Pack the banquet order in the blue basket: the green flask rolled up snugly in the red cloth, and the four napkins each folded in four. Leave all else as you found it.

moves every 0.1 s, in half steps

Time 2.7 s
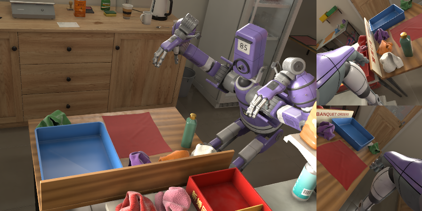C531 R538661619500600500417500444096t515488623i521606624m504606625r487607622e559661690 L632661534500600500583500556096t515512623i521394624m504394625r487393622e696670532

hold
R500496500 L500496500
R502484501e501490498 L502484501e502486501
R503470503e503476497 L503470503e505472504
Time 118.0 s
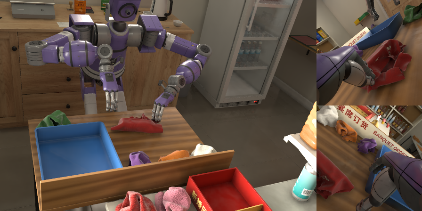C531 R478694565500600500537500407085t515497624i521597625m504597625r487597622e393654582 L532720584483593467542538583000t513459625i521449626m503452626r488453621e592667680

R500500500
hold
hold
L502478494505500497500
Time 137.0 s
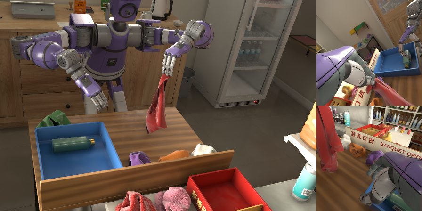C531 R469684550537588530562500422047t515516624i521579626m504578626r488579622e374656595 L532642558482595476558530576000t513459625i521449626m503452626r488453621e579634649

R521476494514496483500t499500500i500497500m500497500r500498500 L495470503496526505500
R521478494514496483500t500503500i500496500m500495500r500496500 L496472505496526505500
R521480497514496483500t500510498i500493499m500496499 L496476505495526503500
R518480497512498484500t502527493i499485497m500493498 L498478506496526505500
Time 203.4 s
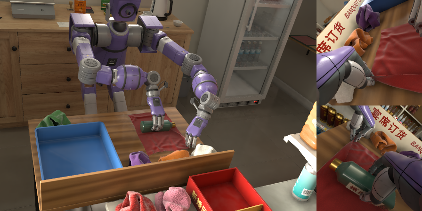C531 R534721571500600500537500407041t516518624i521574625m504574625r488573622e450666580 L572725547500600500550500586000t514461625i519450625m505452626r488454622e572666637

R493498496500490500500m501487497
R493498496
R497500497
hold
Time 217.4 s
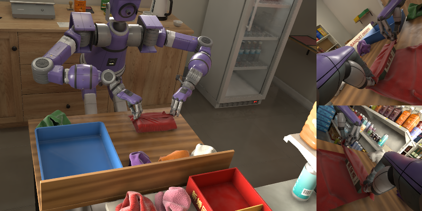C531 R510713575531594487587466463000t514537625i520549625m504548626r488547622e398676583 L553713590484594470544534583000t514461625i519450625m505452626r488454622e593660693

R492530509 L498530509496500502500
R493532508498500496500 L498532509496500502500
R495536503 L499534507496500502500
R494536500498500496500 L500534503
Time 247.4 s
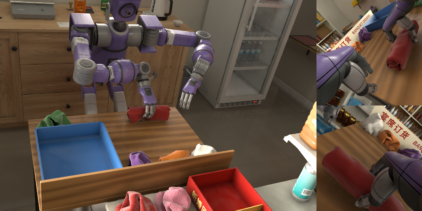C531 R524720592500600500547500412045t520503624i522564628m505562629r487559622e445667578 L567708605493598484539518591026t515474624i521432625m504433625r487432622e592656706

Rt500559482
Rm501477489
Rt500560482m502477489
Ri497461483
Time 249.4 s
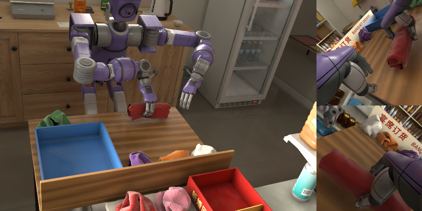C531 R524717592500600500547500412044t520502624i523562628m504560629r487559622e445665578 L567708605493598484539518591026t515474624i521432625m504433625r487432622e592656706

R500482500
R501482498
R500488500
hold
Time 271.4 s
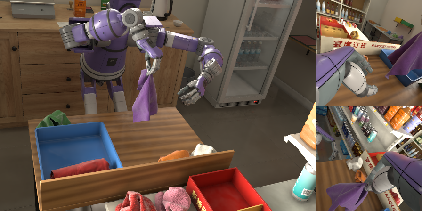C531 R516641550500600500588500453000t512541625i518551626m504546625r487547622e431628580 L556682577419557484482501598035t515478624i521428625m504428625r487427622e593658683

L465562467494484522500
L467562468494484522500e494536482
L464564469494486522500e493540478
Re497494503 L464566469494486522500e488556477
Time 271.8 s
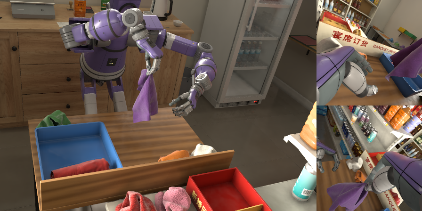C531 R516641550500600500588500453000t512541625i518551626m504546625r487547622e431628580 L549695570414543474472501596035t515478624i521428625m504428625r487427622e592666679

L467564468496484520500e482574481
L470560471496486517500e476578485
L480538483495490512500
L491516492
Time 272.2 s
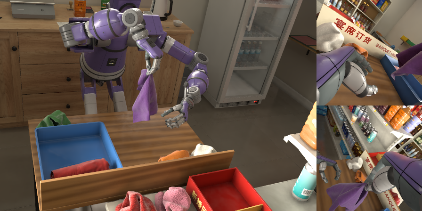C531 R516641550500600500588500453000t512541625i518551626m504546625r487547622e431627580 L543706564412531465463500593035t515478624i521428625m504428625r487427622e588679676

hold
hold
hold
hold
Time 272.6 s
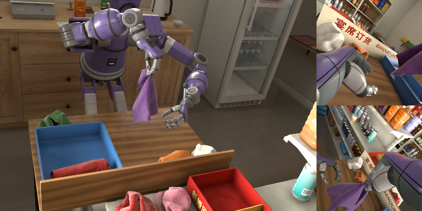C531 R516641550500600500588500453000t512541625i518551626m504546625r487547622e431627580 L542706564412531464462500593035t515478624i521428625m504428625r487427622e588680676

hold
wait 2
L493486496500508500500
L485472493500516500500
L481466491500520500500
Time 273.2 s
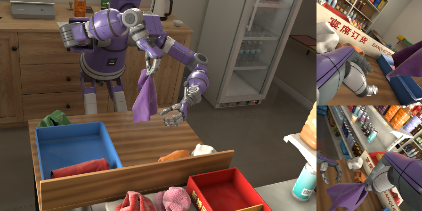C531 R516641550500600500588500453000t512541625i518551626m504546625r487547622e431627580 L540702563410531471469500595035t515478624i521428625m504428625r487427622e588679674

L481472491500518500500
L477478490500516500500
L474486491500512500500
L471490491
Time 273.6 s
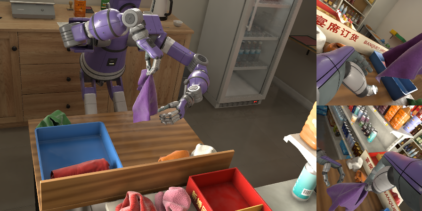C531 R516641550500600500588500453000t512541625i518551626m504546625r487547622e431627580 L535698562407531480479500598035t515478624i521428625m504428625r487427622e587678669

L470492492
L465494491
L464496493
L477500496
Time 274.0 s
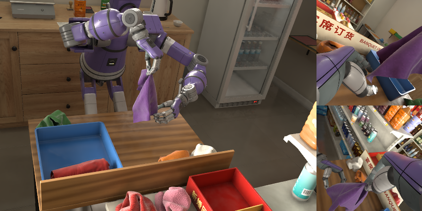C531 R516641550500600500588500453000t512541625i518551626m504546625r487547622e431627580 L528697560407531480479500598035t515478624i521428625m504428625r487427622e586677666

hold
L500500500
hold
Lt500496500i500502500m500503500r500503500
L500498497t500494500i500505500m500505500r500506500
hold
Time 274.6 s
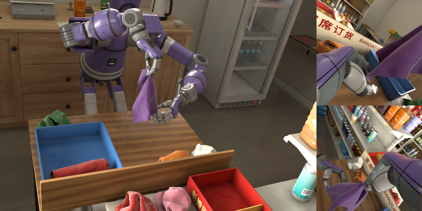C531 R516641550500600500588500453000t512541625i518551626m504546625r487547622e431627580 L528697560407531480479500598029t515475624i521430625m504431625r487430622e586677665

L500498497t500495500i500505500m500505500r500506500
L500498497t500496500i500505500m500505500r500506500
Lt500496500i500505500m500505500r500506500
L498498499t500496500i500505500m500505500r500506500
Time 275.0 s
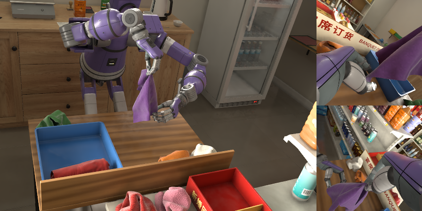C531 R516641550500600500588500453000t512541625i518551626m504546625r487547622e431627580 L528696559407531480479500598017t515469624i521437625m504437625r487438622e586677665

L498498499t500496500i500505500m500505500r500506500
Lt500496500i500505500m500505500r500506500
Lt500496500i500505500m500505500r500506500
Lt500496500i500505500m500505500r500506500
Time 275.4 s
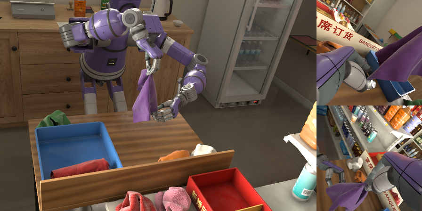C531 R516641550500600500588500453000t512541625i518551626m504546625r487547622e431627580 L528696559407531480479500598007t515465624i521443626m504443625r487445622e586677665

Lt500495500i500505500m500505500
Lt500495500i500506500m500505500r500506499
Lt500495500i500506499m500505500
Lt500494500i500507498m500505500
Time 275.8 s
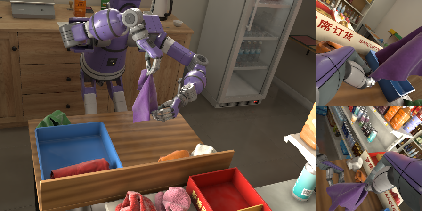C531 R516641550500600500588500453000t512541625i518551626m504546625r487547622e431627580 L528696559407531480479500598000t515461625i521447626m504449626r487452621e586677665

Lt500493499m500504500
Lt500493498m500502499
Lt501485495i499510497m500504498
Lt502479492i498513495m500506497
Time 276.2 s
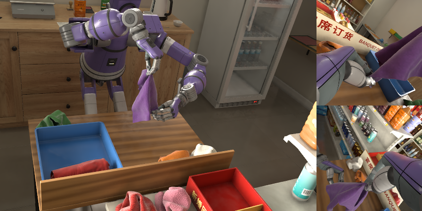C531 R516641550500600500588500453000t512541625i518551626m504546625r487547622e431627580 L528696559407531480479500598000t514461626i522449626m504451626r487453621e586677665

Lt502478491i498514494
Lm501506497
hold
hold
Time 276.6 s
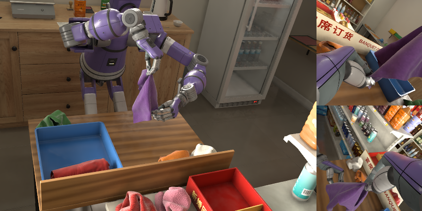C531 R516641550500600500588500453000t512541625i518551626m504546625r487547622e431627580 L528696559407531480479500598000t514460625i522449626m504452626r487453621e586677665

Lt503478492
hold
hold
hold
R477508490508506494500 L510480504502504491500
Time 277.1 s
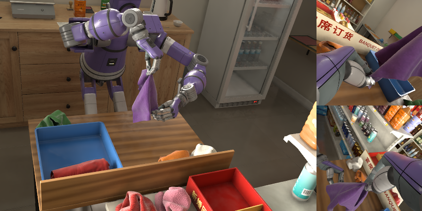C531 R516641550501600500588500453000t512541625i518551626m504546625r487547622e431627580 L528696559407531480479500598000t514460625i522449626m504452626r487453621e586677665

R455516482518512489500 L518460507503508481500
R440522477520514486500 L519450509503510476500e516436500
R445522481522514484500 L516452509504512477500e511440499
R448526484522516484500 L519452509504512477500e507444495
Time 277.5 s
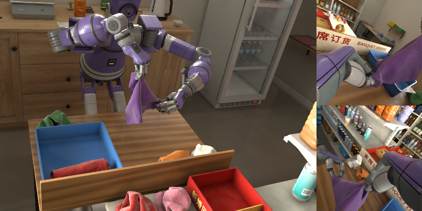C531 R505646547512598514582498444000t512541625i518551626m504546625r487547622e420633578 L532687561412546488487501599000t514460625i522449626m504452626r487453621e588666664

R456526486523516486500 L515452507504510477500
R458530487523516486500 L512450505503510476500
R465530491522514484500 L506452502501510477500
R473532495519514484500 L504452501501512477500
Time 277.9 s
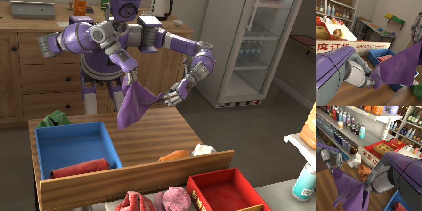C531 R498652545525593527576499434000t512541625i518551626m504546625r487547622e409641578 L535677563420560495494501600000t514460625i522449626m504452626r487453621e589656663

R480534499519514484500 L500452500503512476500
R484538500519514484500 L497450500501512474500
R486540501517514483500 L496450499498514472500
R487542502516514482500 L494450498497514473500e487456475
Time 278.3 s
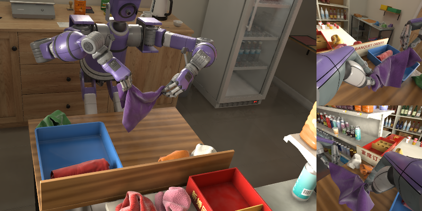C531 R495659545538586535569499427000t513541625i518551626m504546625r487547622e401649579 L535668563433574501503501600000t514460625i522449626m504452626r487453621e587648659

R488544505514514481500 L493450496497514473500e483452474
R489546506516514482500 L491450498498514472500
R489548506514514483500e457530519 L491454498498514472500
R489548506514512483500 L490452496497512473500
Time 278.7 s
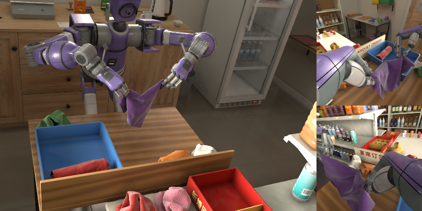C531 R494668547552576539561499421000t513541625i518551626m504546625r487547622e392656582 L534658562448585506513501599000t514460625i522449626m504452626r487453621e583639654

R489554506514512483500 L487452497498514472500
R491554508514514481500 L484452494498514472500
R493552508513514482500 L482458493498512475500
R495534506 L487472497497508485500
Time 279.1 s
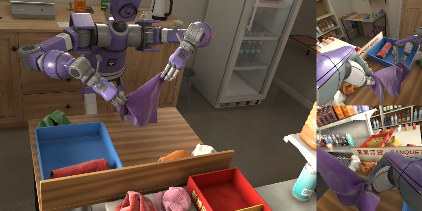C531 R492679549565565541553500415000t513540625i518551626m504546625r487547622e385663587 L531649561466594508522500598000t514460625i522449626m504452626r487453621e577631648

R497512503503502497500
hold
R503500500
hold
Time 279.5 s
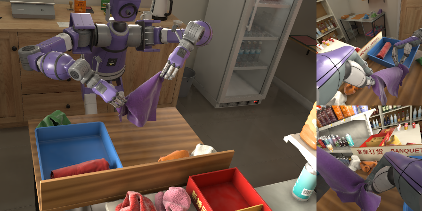C531 R492679549565564541553500415000t513540625i518551626m504546625r487547622e384664588 L531649562466594508523500597000t514460625i522449626m504452626r487453621e576630647

R500500500
hold
hold
hold
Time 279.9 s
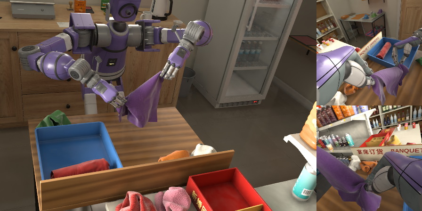C531 R492679549565564541553500415000t513540625i518551626m504546625r487547622e384664587 L531649562466594508523500597000t514460625i522449626m504452626r487453621e576630647

hold
hold
hold
hold
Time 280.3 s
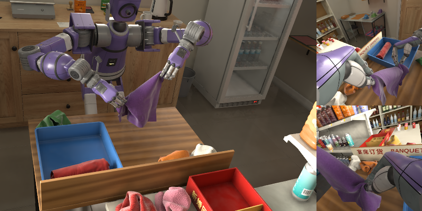C531 R492679549565564541553500415000t513540625i518551626m504546625r487547622e384664587 L531649562466594508523500597000t514460625i522449626m504452626r487453621e576630647

Rt504515494i502491497m500501499r500505501
Rt503497498i502507500m500512501r500511500
Rt502483500i502514500m499520501r499520500
Rt501480500i501520500m500520501r500516500
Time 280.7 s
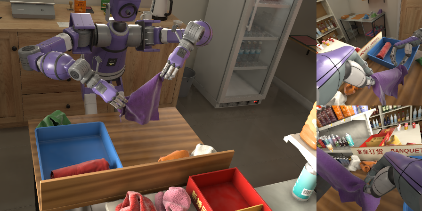C531 R492679549565564541553500415014t515532624i521560626m504561626r487562622e384664587 L531649562466594508523500597000t514460625i522449626m504452626r487453621e576630647

Ri501516499m500515499r501509499
Ri500508499r501507499
Rt500499500m500503500r500505500
hold
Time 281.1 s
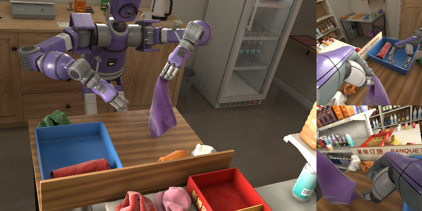C531 R492679549565564541553500415035t515521624i521572625m504572625r488571622e384664587 L531649562466594508523500597000t514460625i522449626m504452626r487453621e576630647

hold
hold
hold
hold
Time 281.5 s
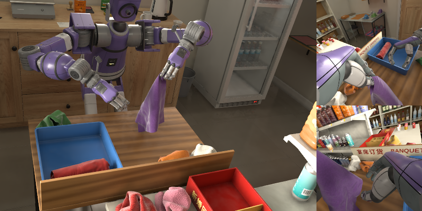C531 R492679549565564541553500415035t515522624i521572625m504572626r487572622e384664587 L531649562466594508523500597000t514460625i522449626m504452626r487453621e576630647

R491500498501500498500
R481500497503500497500
R474502496504500495500
R474502496502500494500
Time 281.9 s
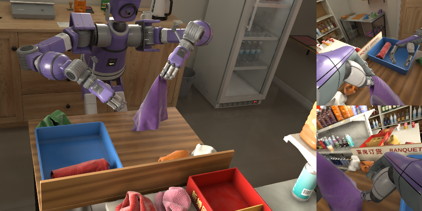C531 R488679548566562542553500415035t515522624i521572625m504572626r487572622e382664589 L531649562466594508523500597000t514460625i522449626m504452626r487453621e576630647

R474502496502500494500
R477500496502500494500
R474500496504500495500
R476500495504500495500
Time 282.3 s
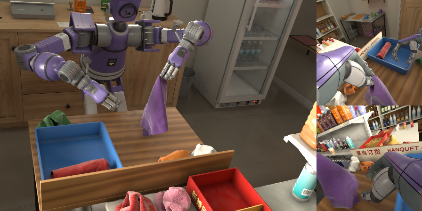C531 R483679547569559543553500415035t515522624i521572625m504572626r487572622e379665592 L531649561466594508523500597000t514460625i522449626m504452626r487453621e576630647

R484502497
R493500499501500498500
hold
hold
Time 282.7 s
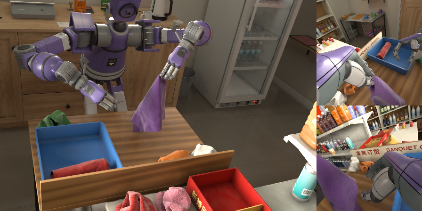C531 R482679547569558543553500415035t515522624i521572625m504572626r487572622e377665593 L531649562466594508523500597000t514460625i522449626m504452626r487453621e576630647

hold
hold
hold
hold
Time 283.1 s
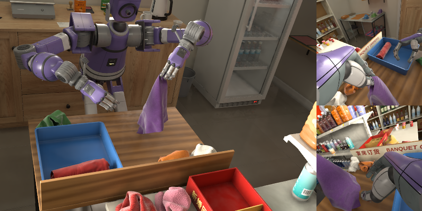C531 R482679547569558543553500415035t515522624i521572625m504572626r487572622e377665593 L531649562466594508523500597000t514460625i522449626m504452626r487453621e576630647

hold
hold
hold
hold
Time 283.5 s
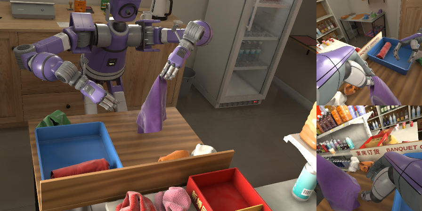C531 R482679547569558543553500415035t515522624i521572625m504572626r487572622e377665593 L531649562466594508523500597000t514460625i522449626m504452626r487453621e576630647

hold
hold
hold
hold
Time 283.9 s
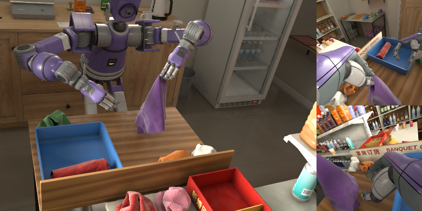C531 R482679547569558543553500415035t515522624i521572625m504572626r487572622e377665593 L531649562466594508523500597000t514460625i522449626m504452626r487453621e576630647

hold
hold
hold
hold
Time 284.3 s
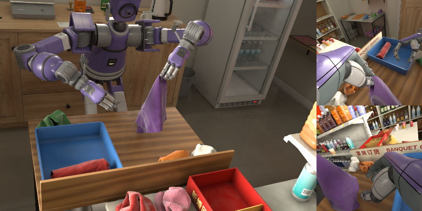C531 R482679547569558543553500415035t515522624i521572625m504572626r487572622e377665593 L531649562466594508523500597000t514460625i522449626m504452626r487453621e576630647

hold
hold
hold
hold
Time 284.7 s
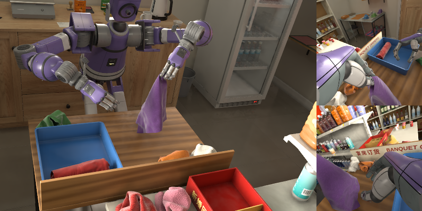C531 R482679547569558543553500415035t515522624i521572625m504572626r487572622e377665593 L531649562466594508523500597000t514460625i522449626m504452626r487453621e576630647

hold
hold
hold
hold
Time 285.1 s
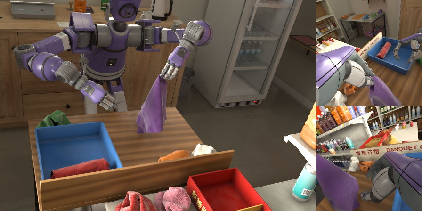C531 R482679547569558543553500415035t515522624i521572625m504572626r487572622e377665593 L531649562466594508523500597000t514460625i522449626m504452626r487453621e576630647

hold
hold
hold
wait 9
R502500501500502500500 L501496498500498500500
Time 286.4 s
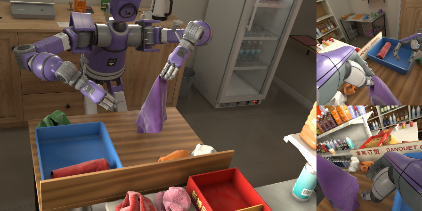C531 R482679547569558543553500415035t515522624i521572625m504572626r487572622e377665593 L531649561466594508523500597000t514460625i522449626m504452626r487453621e576630647

R502502507500508500500 L502478494500486500500e495478506
R504502514500512500500 L501456490500474500500
R506500518500516500500 L499446489498468499500
R506500518500516500500 L499450489500468500500
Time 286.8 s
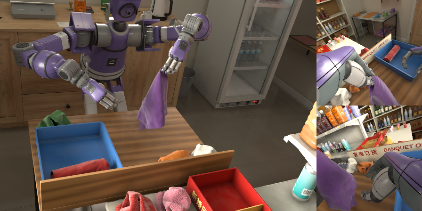C531 R483679550573557537545500411035t515522624i521572625m504572626r487572622e375664594 L531641559466594502505500600000t514460625i522448626m504452626r487453621e574624648

R506500518500516500500 L501460490500468500500
R506502518500516500500 L501468490500468500500
R507500517500516500500 L499480492500468500500
R507500514500514500500e493488505 L499490492500468500500e491488498
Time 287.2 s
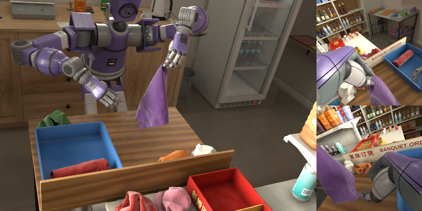C531 R484679553577558528535500406035t515522624i521572625m504572626r487572622e373662596 L531635557466594494482500598000t514460625i522448626m504452626r487453621e571618649

R507500514500514500500 L499494492500466500500e494498495
R507500514500514500500 L499494492498468499500
R507502517500514500500 L498494493498468499500e489494491
R507500517500514500500 L499494492501468498500
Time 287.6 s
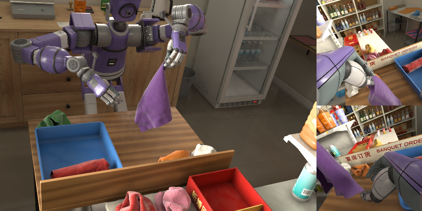C531 R486680556579558521525500403035t515522624i521572625m504572626r487572622e372661597 L531634555469594486460500592000t514460625i522448626m504452626r487453621e570617647

R507502514500514500500 L499496492500466500500e486498483
R508502512500514500500 L499496492500468500500
R508502512500514500500 L499498492500468500500e483498483
R508500515501514498500 L500496494500468500500e480498480
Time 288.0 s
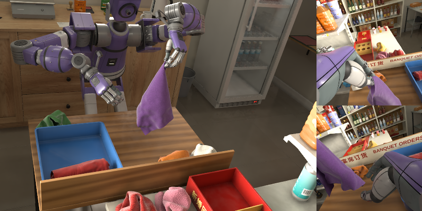C531 R487680558581558512516500401035t515522624i521572625m504572626r487572622e372662597 L531633553473594479440500580000t514460625i522448626m504452626r487453621e566616644

R508500515501514498500 L498496493500466500500
R507502514500514500500 L498496493500468500500
R508504512499514502500 L498498493501468498500
R508502512500514500500 L498498493501468498500
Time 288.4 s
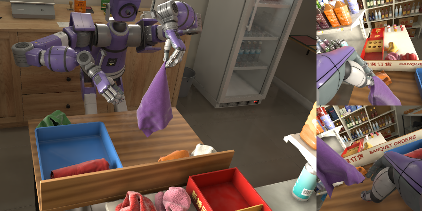C531 R489680561582557504505500400035t515522624i521572625m504572626r487572622e374664595 L531632552478594474423500564000t514460625i522448626m504452626r487453621e561614641

R508502512500514500500 L498498493500466500500
R506502511500514500500 L498498493500468500500
R508504512500514500500 L498498496500468500500
R508504512500514500500e520506486 L498498496500468500500
